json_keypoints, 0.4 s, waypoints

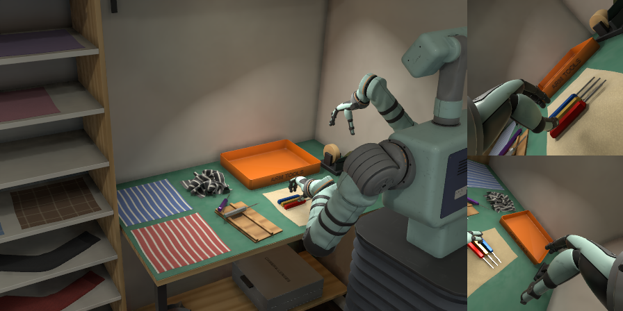R 504 -169 289, 0 0 -100, 100 0 0, 81, tips 13 -10 103, 18 89 104, 3 90 105. L 532 -4 58, 46 -6 -89, -88 11 -46, 30, tips 12 -18 104, 18 -60 105, 3 -61 105. Base. Camera -649 1158 1013, 72 -53 -44, -59 -81 2
{"right": {"points": [504.6, -168.9, 409.1, 454.0, -168.8, 289.2, 554.6, -168.8, 289.0], "thumb": [12.6, -10.3, 103.3], "index": [17.8, 89.0, 104.3], "middle": [3.4, 89.6, 105.3]}, "left": {"points": [476.4, 3.7, 164.2, 509.9, -0.9, 46.4, 553.4, -6.6, 69.4], "thumb": [12.1, -18.2, 104.0], "index": [18.0, -60.2, 105.4], "middle": [3.0, -60.6, 105.4]}, "base": [0.0, 0.0, 0.000]}

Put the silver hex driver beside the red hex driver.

{"right": {"points": [504.7, -168.3, 409.1, 454.2, -168.3, 289.2, 554.8, -168.3, 289.0]}, "left": {"points": [528.0, 139.3, 174.1, 551.5, 139.1, 53.9, 597.2, 137.4, 73.0], "thumb": [12.2, -17.9, 104.0], "index": [17.9, -60.7, 105.3], "middle": [3.1, -60.6, 105.4]}}
